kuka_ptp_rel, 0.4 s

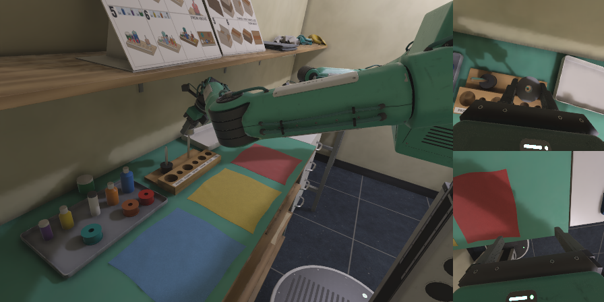R joints 30 67 -44 121 -113 90 -135, 446 -367 162, 0 0 -100, 0 -100 0, 110. L joints 67 11 -80 66 41 -68 -121, 779 22 144, 50 0 -86, 0 -100 0, 46. Torso joints 736. Base. Camera 237 743 546, 39 -79 -48, -86 -49 10

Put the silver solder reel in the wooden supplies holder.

L: PTP_REL {A1 -0.57, A2 -0.27, A3 -0.22, A4 -0.81, A5 -0.40, A6 0.85, A7 -0.01}
L: GRIP(35.9)
